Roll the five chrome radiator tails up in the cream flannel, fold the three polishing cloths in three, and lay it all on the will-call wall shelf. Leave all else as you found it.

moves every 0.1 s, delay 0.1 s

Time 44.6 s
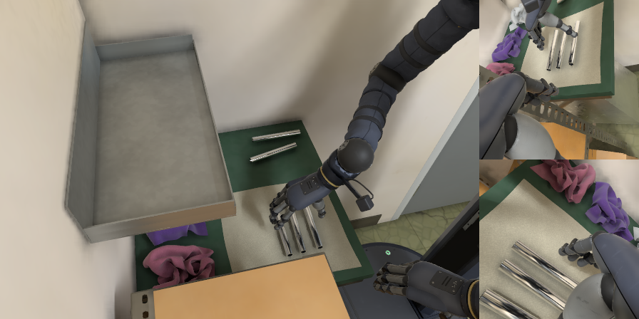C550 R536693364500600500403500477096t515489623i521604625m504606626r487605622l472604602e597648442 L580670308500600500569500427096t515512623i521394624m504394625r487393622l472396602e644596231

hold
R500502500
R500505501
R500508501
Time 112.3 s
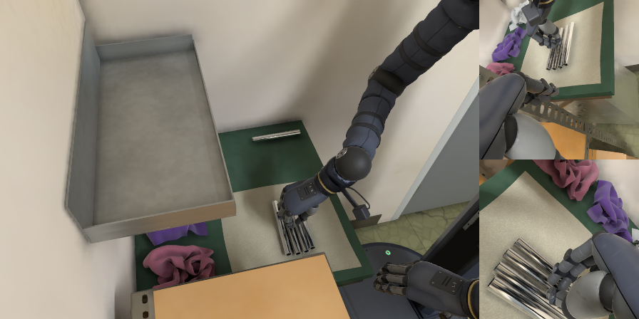C550 R534696364498600508403500477002t515539624i521557625m504556626r488553621l472554609e595648438 L580670308500600500569500427096t515512623i521394624m504394625r487393622l472396602e644596231

Rt500493500i500505500m500506500r500508500l500507500
R500501500t500488500i500510500m500512500r500512500l500512500
Ri500511500r500510500
Rr500508500l500508500
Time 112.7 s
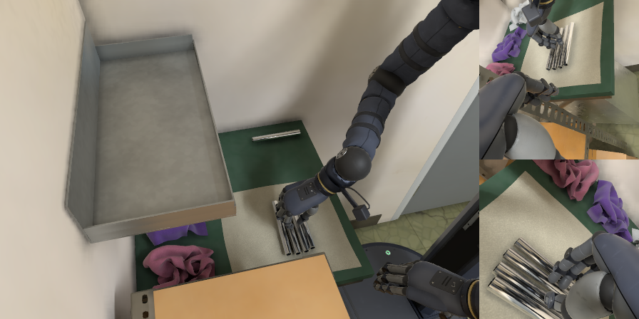C550 R534697364498600507403500477015t515532625i521562626m504562625r488561621l472562609e595648438 L580670308500600500569500427096t515512623i521394624m504394625r487393622l472396602e644596231

Rl501505500
hold
hold
hold
R500497501
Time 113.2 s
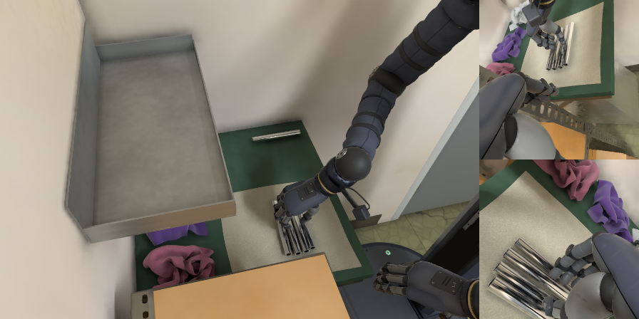C550 R534697364498600507403500477023t515528625i521566626m504566626r488566621l473568609e595648438 L580670308500600500569500427096t515512623i521394624m504394625r487393622l472396602e644596231

R500493501
R500491501499499500500
R499489502
R500488503499501500500
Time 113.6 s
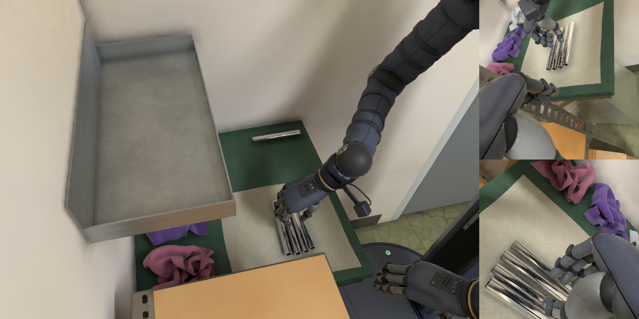C550 R534694364498600507403500476023t515528625i521566626m504566626r488566621l473568609e595648439 L580670308500600500569500427096t515512623i521394624m504394625r487393622l472396602e644596231

R500488504499502500500
R499491507499503500500
R498493511499506500500t500499500i500501500m500501500r500501500
R499496514499508500500
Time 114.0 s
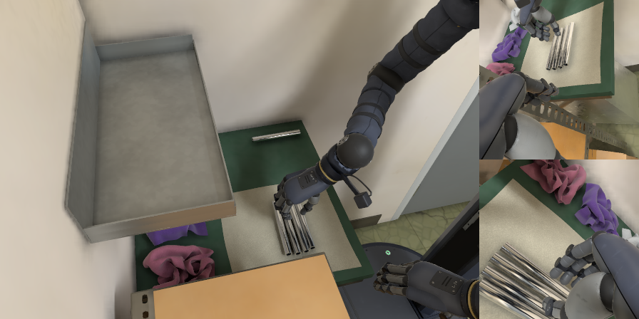C550 R534689366498600505402500480023t515528625i521566626m504566626r488566621l473568609e595647441 L580670308500600500569500427096t515512623i521394624m504394625r487393622l472396602e644596231

R498498517499510501500
R498499519499512501500
R498499520499512501500
R499500520499512501500
